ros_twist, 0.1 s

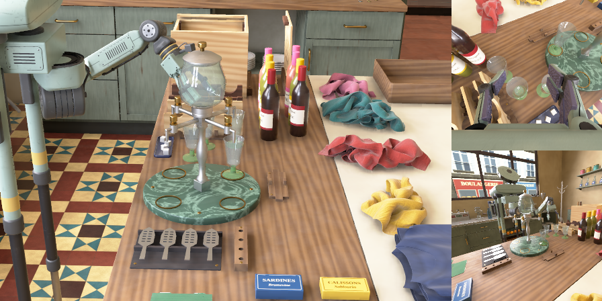R 589 239 185, 62 -38 -68, -52 -86 0, 78. Base. Camera 671 -1638 858, 0 91 -42, 100 1 2

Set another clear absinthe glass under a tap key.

twist: {linear: {x: -0.025, y: 0.072, z: -0.051}, angular: {x: -0.06, y: -0.06, z: 0.02}}
gripper: {position: 0.078}
cmd_vel: {linear: {x: 0.000, y: 0.000}, angular: {z: 0.00}}
